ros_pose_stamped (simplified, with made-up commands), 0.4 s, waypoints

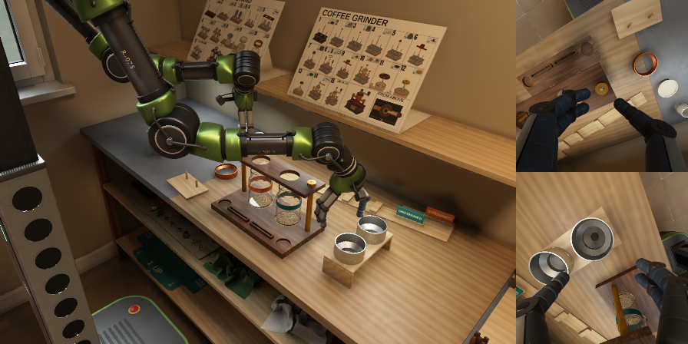R 483 -584 981, -1 2 -100, -91 42 2, 95, tips 0 -56 145, 12 56 147, -12 56 146. L 512 -169 1069, 0 0 -100, 53 85 0, 34, tips 0 26 146, 12 -25 147, -12 -25 147. Base. Camera -247 -1043 1623, 58 62 -52, 73 -68 0
right_pose: {position: {x: 0.4834, y: -0.5837, z: 0.9813}, orientation: {x: 0.538, y: -0.843, z: -0.010, w: 0.001}}
right_gripper: {position: 0.0947}
right_thumb: {thumb_x: 0.0000, thumb_y: -0.0561, thumb_z: 0.1451}
right_index: {index_x: 0.0115, index_y: 0.0556, index_z: 0.1465}
right_middle: {middle_x: -0.0115, middle_y: 0.0558, middle_z: 0.1463}
left_pose: {position: {x: 0.5117, y: -0.1685, z: 1.0694}, orientation: {x: 0.273, y: 0.962, z: 0.000, w: 0.001}}
left_gripper: {position: 0.0336}
left_thumb: {thumb_x: 0.0000, thumb_y: 0.0257, thumb_z: 0.1456}
left_index: {index_x: 0.0115, index_y: -0.0246, index_z: 0.1466}
left_middle: {middle_x: -0.0115, middle_y: -0.0255, middle_z: 0.1466}
base: {forward: 0.0000, left: 0.0000, turn_left: 0.000}

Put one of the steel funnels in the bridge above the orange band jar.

right_pose: {position: {x: 0.4777, y: -0.6258, z: 0.9486}, orientation: {x: 0.520, y: -0.854, z: 0.001, w: 0.002}}
right_gripper: {position: 0.0950}
right_thumb: {thumb_x: 0.0000, thumb_y: -0.0564, thumb_z: 0.1451}
right_index: {index_x: 0.0115, index_y: 0.0557, index_z: 0.1462}
right_middle: {middle_x: -0.0115, middle_y: 0.0564, middle_z: 0.1467}
left_pose: {position: {x: 0.5116, y: -0.1681, z: 1.0692}, orientation: {x: 0.274, y: 0.962, z: 0.000, w: 0.002}}
left_gripper: {position: 0.0339}
left_thumb: {thumb_x: 0.0000, thumb_y: 0.0256, thumb_z: 0.1456}
left_index: {index_x: 0.0115, index_y: -0.0245, index_z: 0.1465}
left_middle: {middle_x: -0.0115, middle_y: -0.0253, middle_z: 0.1467}
base: {forward: 0.0001, left: 0.0001, turn_left: 0.000}
